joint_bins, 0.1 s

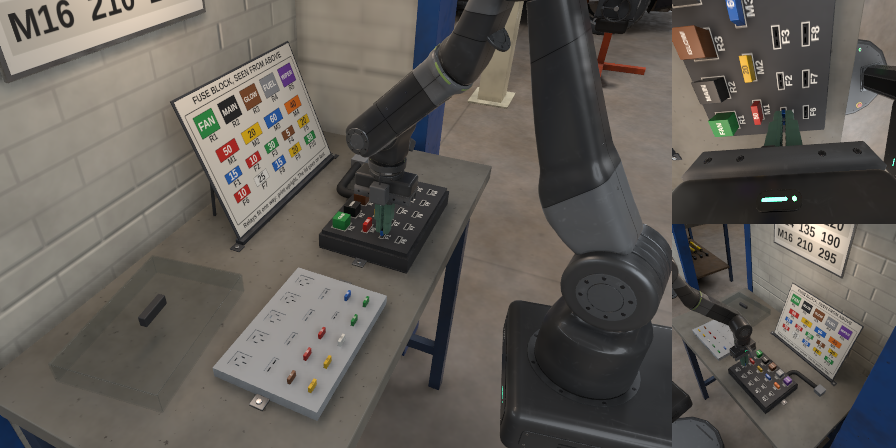R joints 21 34 102 0 44 -101, 423 -212 48, 0 0 -100, -98 18 0, 4. Torso joints 500. Base. Camera 279 631 653, 23 -79 -58, -96 -27 -1

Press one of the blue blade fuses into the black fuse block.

128 130 128 128 125 128 0 128 128 128 128
